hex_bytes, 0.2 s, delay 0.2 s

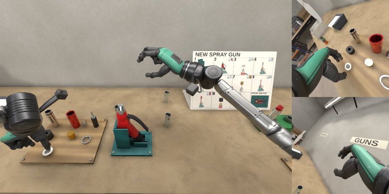R -3 192 443, -76 49 42, -43 -87 25, 45, tips 15 17 124, 23 77 125, 6 77 125, -10 40 66, -22 39 59. L -357 385 250, 0 100 -1, 94 -1 -34, 46, tips 14 -16 124, 24 -77 125, 6 -77 125, -10 -40 66, -21 -39 59. Base. Head 0 22. Camera 1203, 0 60 80, 100 0 0

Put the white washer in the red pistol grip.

8008008008008008008678008008008008008008008008008008008008008008007FD80080B800800800864800800800800800800800800800800800800800800800800800800800800
